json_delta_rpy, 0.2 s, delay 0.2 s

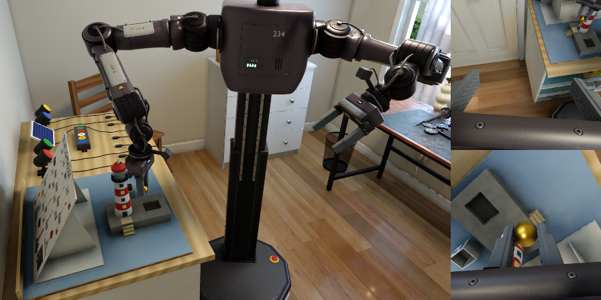R 339 -370 189, 1 0 -100, 99 -14 1, 26. L 491 128 485, 17 -75 -63, -98 -19 -4, 110. Base. Camera 1272 -140 879, -87 2 -50, 0 100 5

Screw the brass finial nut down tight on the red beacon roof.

{"right": {"position": {"x": -15.1, "y": -20.2, "z": 35.4}, "grip": 0.01}}
